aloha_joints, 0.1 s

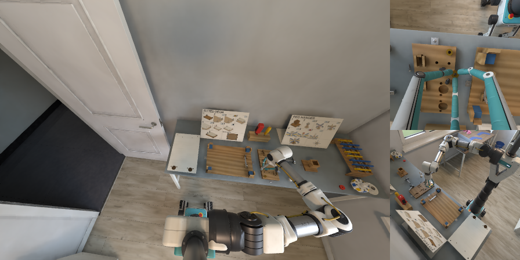R joints 28 82 -44 106 78 -77 -39, 434 -548 919, -1 0 -100, 49 87 0, 15, tips 0 -13 199, 12 7 199, -12 7 199. Torso joints 470. Base. Camera 47 -9 1984, 57 4 -82, 6 -100 -1
[0.487, 1.426, -0.767, 1.843, 1.365, -1.346, -0.682, 0.08, 0.000, -0.013, 0.199, 0.012, 0.007, 0.199, -0.012, 0.007, 0.199, 0.470, 0.000, 0.000, 0.000]

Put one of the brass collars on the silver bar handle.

[0.607, 1.240, -0.765, 1.804, 1.272, -1.513, -0.610, 0.00, 0.000, -0.005, 0.196, 0.004, 0.002, 0.196, -0.004, 0.001, 0.196, 0.470, 0.000, 0.000, 0.000]
